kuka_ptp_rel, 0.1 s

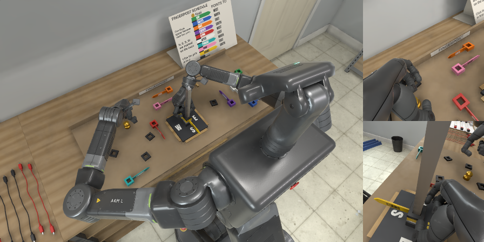R joints 52 22 -54 74 95 -87 -41, 411 -46 82, -44 3 -90, 2 100 2, 22, tips 17 21 107, 17 71 108, 6 45 63, -10 43 56, -22 42 51. L joints 57 49 -64 97 65 -49 40, 527 161 125, -8 -37 -93, -98 21 0, 25, tips 16 -19 107, 16 -74 108, 6 -44 74, -9 -40 66, -21 -39 60. Torso joints 341. Base. Camera -76 328 1004, 43 -31 -85, -57 -82 1

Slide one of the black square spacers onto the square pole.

R: PTP_REL {A1 0.63, A2 0.91, A3 0.86, A4 -1.72, A5 0.51, A6 -0.74, A7 -1.06}
R: GRIP(27.5)
R: SET_middle({middle_x 0.0, middle_y -1.0, middle_z 2.7})
R: SET_ring({ring_x 0.0, ring_y -0.6, ring_z 2.6})
R: SET_little({little_x -0.2, little_y -0.8, little_z 2.4})
L: PTP_REL {A1 -1.00, A2 -4.37, A3 -0.24, A4 -3.05, A5 -4.76, A6 0.66, A7 4.26}
